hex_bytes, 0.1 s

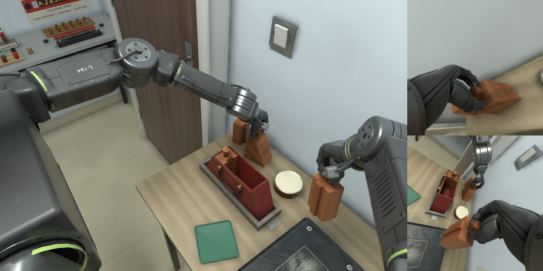R 254 492 353, 12 99 -10, -17 12 98, 9, tips 12 29 104, 19 51 105, 4 51 105, -9 36 47, -19 35 42. L 159 653 656, 0 100 0, -63 0 -78, 35, tips 12 -15 105, 20 -63 105, 5 -63 106, -9 -34 55, -18 -33 50. Base. Camera 1550, -2 71 70, 100 3 0

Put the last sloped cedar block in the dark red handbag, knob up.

800800800800800800FFF8008008008008008008008008008008008008008008008008008008008008009D47FE7CA80080082D7F6800827800800800800800800800800800800
